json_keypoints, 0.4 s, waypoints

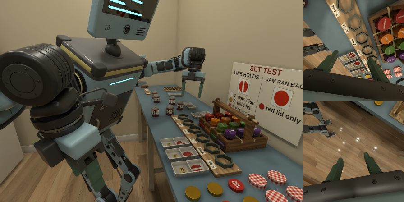R 406 -407 225, 2 19 -98, 99 -10 0, 55. L 419 258 220, -1 -20 -98, 100 -1 0, 80. Base. Camera 637 -559 460, -47 82 -32, 87 49 -1
{"right": {"points": [403.5, -429.8, 342.4, 368.5, -402.9, 224.6, 443.4, -410.7, 224.6]}, "left": {"points": [419.4, 281.6, 337.6, 468.5, 257.4, 219.7, 368.5, 258.6, 220.2]}, "base": [0.0, 0.0, 0.000]}

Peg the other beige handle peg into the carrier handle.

{"done": true}
